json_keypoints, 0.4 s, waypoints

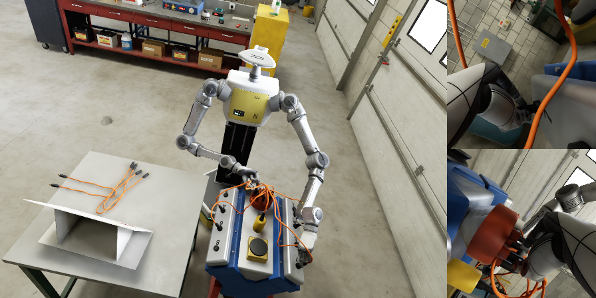R 529 127 102, 90 43 -8, -43 90 1, 1, tips 16 38 134, 17 62 135, 7 48 68, -11 47 60. L 865 388 34, 51 20 -84, -82 42 -39, 1, tips 17 -39 134, 17 -63 136, 7 -48 67, -11 -47 60. Base. Camera 1495 -73 1200, -75 -1 -66, -14 98 14
{"right": {"points": [421.1, 75.7, 111.1, 533.6, 117.7, 101.5, 524.4, 136.9, 101.8], "thumb": [16.4, 37.6, 133.9], "index": [17.2, 61.8, 135.4], "middle": [7.2, 48.5, 67.9], "ring": [-10.7, 47.1, 60.1]}, "left": {"points": [804.2, 364.1, 134.8, 856.5, 392.5, 30.1, 873.5, 383.7, 38.2], "thumb": [16.6, -38.9, 134.1], "index": [17.1, -63.5, 136.1], "middle": [7.3, -48.4, 67.5], "ring": [-11.0, -47.0, 60.2]}, "base": [0.0, 0.0, 0.000]}

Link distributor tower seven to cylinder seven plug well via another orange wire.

{"right": {"points": [423.2, 76.1, 114.7, 535.4, 118.4, 103.5, 526.6, 136.8, 103.8], "thumb": [20.4, 72.7, 116.9], "index": [24.2, 27.8, 116.5], "middle": [7.2, 47.9, 68.2], "ring": [-10.7, 46.5, 60.2]}, "left": {"points": [806.0, 367.1, 137.1, 858.5, 394.5, 32.2, 874.9, 386.2, 40.1], "thumb": [21.1, -74.4, 117.0], "index": [24.4, -25.8, 115.9], "middle": [7.2, -48.5, 68.4], "ring": [-11.0, -47.1, 60.3]}, "base": [-0.1, 0.5, 0.000]}
